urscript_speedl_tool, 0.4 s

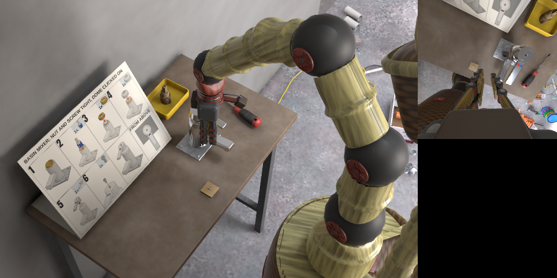R 0 1304 953, -1 100 2, 16 -2 99, 18. Base. Camera 1493, 0 81 58, 100 0 0

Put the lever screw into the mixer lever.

speedl(in_tool([-0.004, -0.133, 0.172, 0.03, -0.01, -1.58]), a=5)
rq_move(219)
set_base([0.000, 0.000, 0.000])
